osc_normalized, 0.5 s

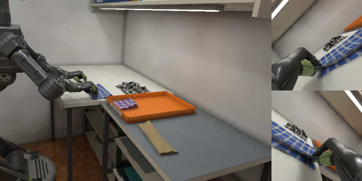R 497 -153 829, 68 -2 -73, 73 1 68, 0, tips 16 39 126, 23 48 125, 7 47 125, -10 43 56, -22 42 51. L 494 100 830, 67 -1 -74, -74 2 -67, 0, tips 17 -41 125, 23 -50 126, 7 -45 124, -10 -43 56, -22 -42 51. Base. Camera 93 -1503 1318, 43 85 -30, 90 -43 7

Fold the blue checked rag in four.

[-0.021, -0.002, -0.004, 0.000, 0.000, 0.000, 1.00, 0.000, 0.000, 0.000, 0.000, 0.000, 0.000, 0.000, 0.000, 0.000, 0.000, 0.000, 0.000, 0.000, 0.000, 0.000, -0.031, 0.007, -0.014, 0.000, 0.000, 0.000, 1.00, 0.000, 0.000, 0.000, 0.000, 0.000, 0.000, 0.000, 0.000, 0.000, 0.000, 0.000, 0.000, 0.000, 0.000, 0.000, 0.000, 0.000, 0.000]
